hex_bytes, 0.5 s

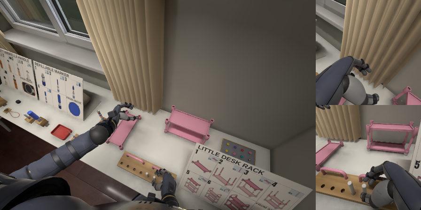R -9 760 124, -52 80 29, 48 0 87, 24, tips 15 27 124, 24 66 126, 7 66 125, -10 40 66, -22 39 60. L -123 599 399, 73 57 38, 46 0 -89, 55, tips 15 -12 125, 24 -82 125, 6 -82 125, -10 -40 66, -21 -39 60. Base. Camera 846, 0 80 60, 100 0 0

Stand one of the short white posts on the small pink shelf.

7FD805838800800800D5F7FE83A8007F37B98008007C78008008008008008008008008008008008008006D3800800800800800800800800800800800800800800800800800800
